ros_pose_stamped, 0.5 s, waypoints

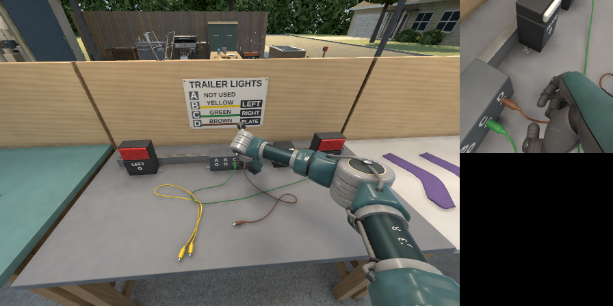R 706 -123 81, 38 33 -86, 15 -94 -29, 14, tips 17 26 106, 17 67 107, 7 43 74, -10 41 65, -22 40 58. Base. Camera 141 -10 591, 79 -6 -60, -8 -100 0
pose: {position: {x: 0.7056, y: -0.1234, z: 0.0807}, orientation: {x: -0.965, y: -0.041, z: -0.204, w: 0.161}}
gripper: {position: 0.0143}
thumb: {thumb_x: 0.0169, thumb_y: 0.0260, thumb_z: 0.1060}
index: {index_x: 0.0172, index_y: 0.0672, index_z: 0.1074}
middle: {middle_x: 0.0066, middle_y: 0.0435, middle_z: 0.0739}
ring: {ring_x: -0.0098, ring_y: 0.0411, ring_z: 0.0645}
little: {little_x: -0.0219, little_y: 0.0399, little_z: 0.0583}
base: {forward: 0.0000, left: 0.0000, turn_left: 0.000}

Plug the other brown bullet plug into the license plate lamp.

pose: {position: {x: 0.6801, y: -0.1234, z: 0.1022}, orientation: {x: -0.960, y: -0.112, z: -0.203, w: 0.154}}
gripper: {position: 0.0144}
thumb: {thumb_x: 0.0170, thumb_y: 0.0259, thumb_z: 0.1060}
index: {index_x: 0.0173, index_y: 0.0668, index_z: 0.1072}
middle: {middle_x: 0.0066, middle_y: 0.0439, middle_z: 0.0737}
ring: {ring_x: -0.0098, ring_y: 0.0401, ring_z: 0.0655}
little: {little_x: -0.0214, little_y: 0.0389, little_z: 0.0597}
base: {forward: 0.0003, left: 0.0001, turn_left: 0.000}
